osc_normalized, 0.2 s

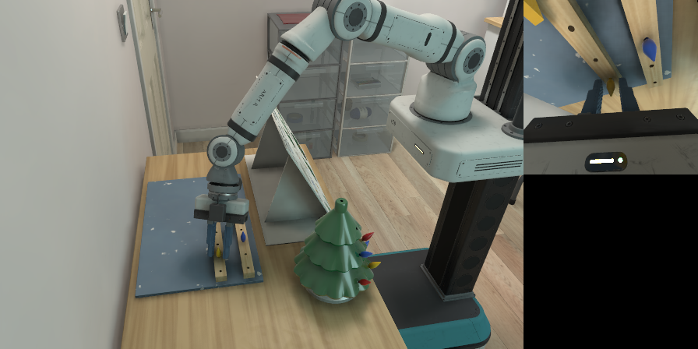R 712 286 841, 16 43 -89, -94 35 0, 24. Base. Camera 732 964 1494, -14 -82 -56, -99 17 0

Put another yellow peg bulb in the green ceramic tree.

[0.000, 0.000, 0.000, 0.000, 0.000, 0.000, 1.00, 0.000, 0.000, 0.000]
